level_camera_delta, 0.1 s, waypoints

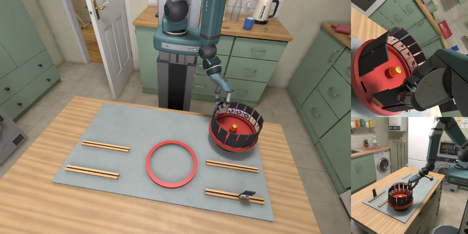R 225 508 578, -7 96 -26, 68 -15 -72, 0, tips 16 38 124, 21 52 126, 4 54 125. Base. Camera 1479, 3 72 69, 100 -5 0

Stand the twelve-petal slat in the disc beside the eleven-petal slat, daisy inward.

R500505500500500500500t502510497i500494497m500498499 B500500500
